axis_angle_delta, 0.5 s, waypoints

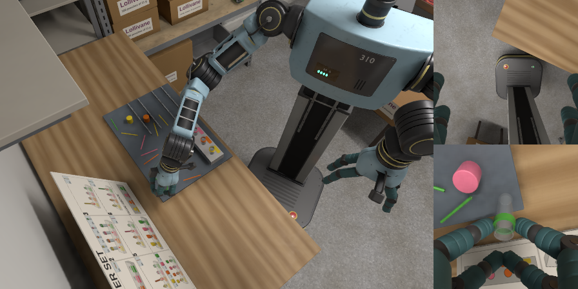R 557 -354 65, 27 -21 -94, 63 78 0, 16, tips 19 -17 130, 19 15 130, -19 3 129, -19 -9 130. L 434 126 370, 0 0 -100, 0 -100 0, 112, tips 19 66 131, 19 -66 131, -19 -66 131, -19 66 131. Base. Camera 830 -38 965, -48 -22 -85, -48 88 4

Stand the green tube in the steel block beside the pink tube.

right position: -0.6 -0.2 2.2; rotation: -0.38 0.92 0.09 0.3; gripper: 0.2; thumb: 0.0 0.8 -0.3; index: 0.0 -1.2 -0.5; middle: 0.0 -0.8 -0.4; ring: 0.0 0.9 -0.4
left position: 0.0 -0.1 0.0; rotation: 0.54 -0.84 0.00 0.1
base: 0.1 0.1 0.0
